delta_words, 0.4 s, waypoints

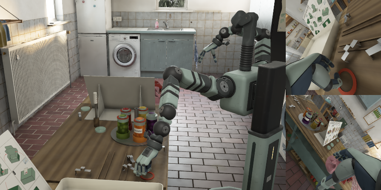R 410 387 1863, 1 100 0, -100 1 -1, 81, tips 13 -10 103, 18 89 104, 3 90 105, -11 90 102. L 2 688 1054, 0 100 -1, 69 0 73, 10, tips 14 -23 91, 14 -56 91, 5 -36 62, -8 -34 56. Base. Camera 720, 0 31 95, 100 0 0

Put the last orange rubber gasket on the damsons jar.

R right 0t500500500i500500500 L right 1 down 24 tipaway 0 open 1t500500500i500500500m500500500r500500500 B500500500
